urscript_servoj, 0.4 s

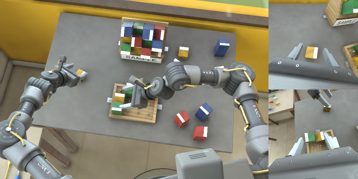R joints 70 14 -76 104 -58 -26 -87, 510 97 132, 25 65 -72, 93 -36 0, 70. L joints 85 42 -111 74 -21 12 -99, 707 270 69, 47 -53 -71, -74 -67 0, 70. Torso joints 701. Base. Camera 60 156 1366, 36 -8 -93, -23 -97 0
servoj([1.2304, 0.2376, -1.3192, 1.8127, -1.0072, -0.4539, -1.5144]) # right
rq_move(93) # right
servoj([1.4748, 0.7383, -1.9310, 1.2992, -0.3689, 0.2113, -1.7224]) # left
rq_move(92) # left
set_torso([0.701])
set_base([0.000, 0.000, 0.0000])

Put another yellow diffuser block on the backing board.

servoj([1.2772, 0.4586, -1.2688, 1.8695, -1.0769, -0.2763, -1.5587]) # right
